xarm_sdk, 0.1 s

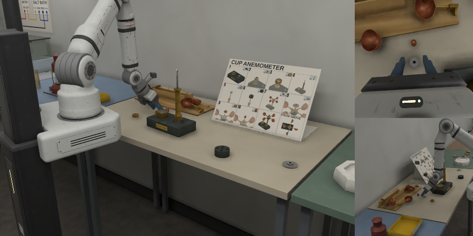R 529 192 34, 60 3 -80, 6 -100 0, 48. Base. Camera -444 -1187 594, 58 74 -34, 78 -63 -2
arm.set_servo_cartesian([528.6, 192.3, 33.8, 179.7, -37.2, 3.4])
arm.set_gripper_position(373)
base.move(0.0, 0.0, 0.0)

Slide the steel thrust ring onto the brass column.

arm.set_servo_cartesian([529.7, 192.2, 19.5, 179.7, -37.3, 3.4])
base.move(0.1, 0.0, 0.0)
